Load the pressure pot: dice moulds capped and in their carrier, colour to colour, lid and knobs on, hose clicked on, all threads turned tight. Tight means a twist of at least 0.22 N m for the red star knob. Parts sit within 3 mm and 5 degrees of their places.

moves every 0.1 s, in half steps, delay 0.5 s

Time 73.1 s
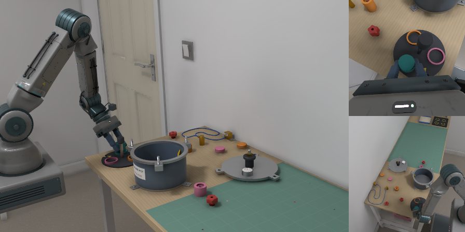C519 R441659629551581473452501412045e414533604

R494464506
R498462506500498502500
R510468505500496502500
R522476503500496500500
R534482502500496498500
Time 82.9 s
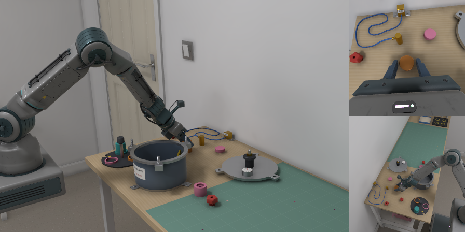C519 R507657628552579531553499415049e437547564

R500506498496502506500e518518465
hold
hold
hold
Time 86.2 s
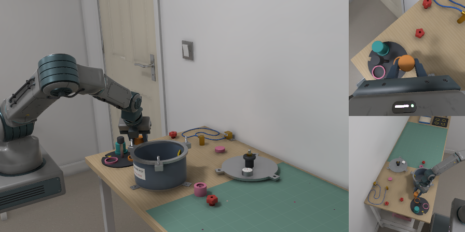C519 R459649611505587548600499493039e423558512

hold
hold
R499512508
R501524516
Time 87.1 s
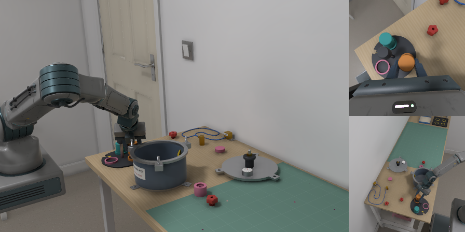C519 R454654611499587549600500502039e424563510

R500502500
R500502500500500500500
hold
R500500500
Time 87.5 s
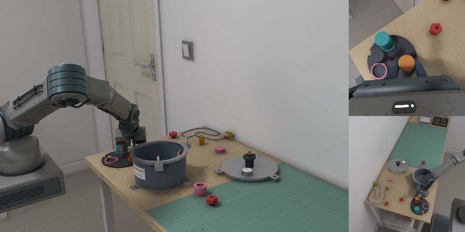C519 R454659613499587549600500502039e428564513

hold
hold
hold
R500500500500500500515
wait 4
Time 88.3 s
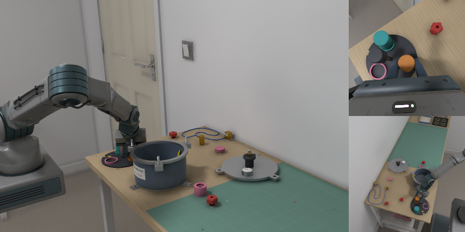C519 R454660613500587549600499502039e428564513

R500490494
R501476484
R503466478
R507460478500502500500
R517464485500506500500
R527470492498510498500
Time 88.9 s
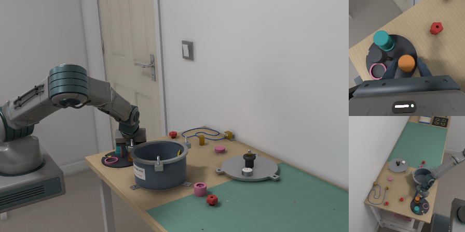C519 R454660613500587549600499502054e428564513

R548476499498518498500
R572476507498528496504
R593480514500536496500
R605484519500540494500
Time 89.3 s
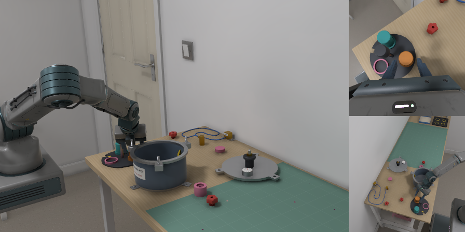C519 R455653609500587549600499502054e423563509

R611488521503542492500
R611490521505544492500
R611492521509546491500
R613494521511544491500
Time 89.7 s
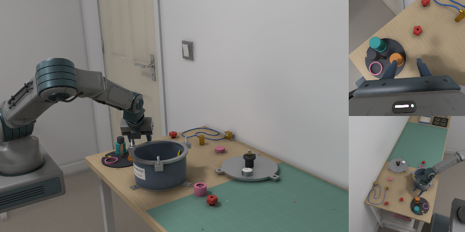C519 R465648608508588548599497488058e422558511

R613498521513542491500
R613502521513542491500
R611504521515538491500
R609508521515536489500
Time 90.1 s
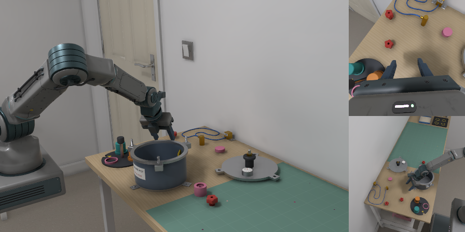C519 R488645613526586544591494459058e428552525

R599518516515532491500
R585522519513526491500
R559528510508518495500
R534524506504508496500
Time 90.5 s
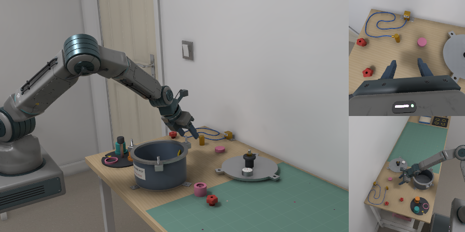C519 R512644617544580540573493432058e434549542

R514516499502504498500
hold
R500500500
hold
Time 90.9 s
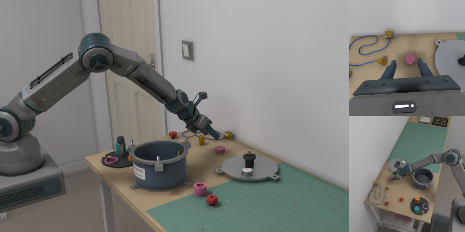C519 R533648621558573537556498417058e440551562

R500502500
R504512502
R508528505
R510542505
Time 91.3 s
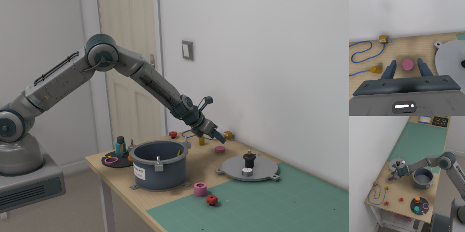C519 R537651622561571536552499415058e442552571

R506544504
R504534502
R502522500
R500510500
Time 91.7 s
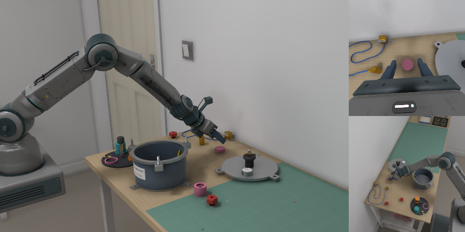C519 R537652622561571536552499415058e442553572

hold
hold
R500500500500500500478
hold
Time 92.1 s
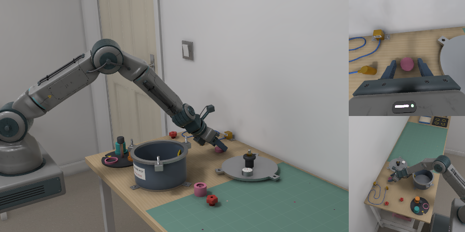C519 R539660623560571536552499415058e444558580

hold
R500500500500500500496
hold
R500490498
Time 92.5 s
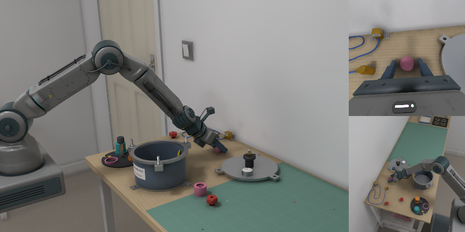C519 R539661623561571536552499415058e444558581

R500478498
R499466490
R502458476
R505460454500498500500
R507466430500496500500e505528334
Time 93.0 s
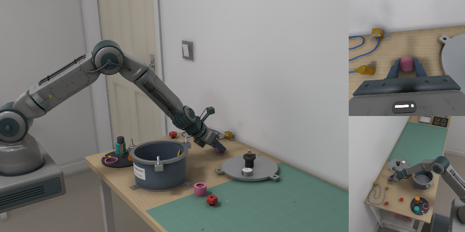C519 R539661623561571536552499415038e444558581

R506470412502494500500e497538333
R498472402502492500500e482540345
R493474395502492500500e471540358
R485478391500494500500e460540369
